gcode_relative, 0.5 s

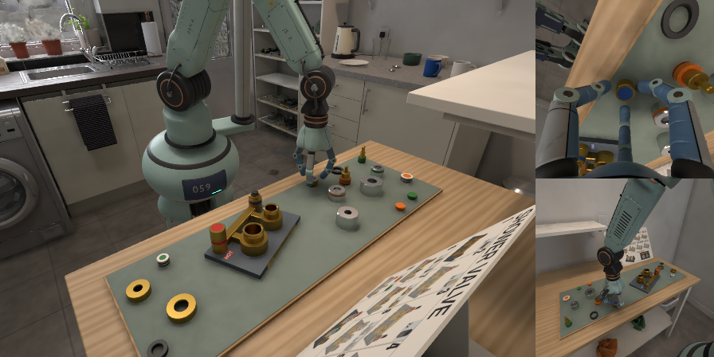R 305 237 40, 0 0 -100, 96 27 0, 45, tips 0 -30 146, 26 15 147, -26 15 147. Base. Camera 901 -203 469, -77 39 -51, 46 89 -2

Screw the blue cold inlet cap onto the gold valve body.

G91 G1 X0.2 Y-0.1 Z-10.1 A0.0 B0.0 C0.0 S43.2
M100 (thumb) 0.0 2.5 0.0
M100 (index) -2.5 -1.5 0.0
M100 (middle) 2.5 -1.5 0.0
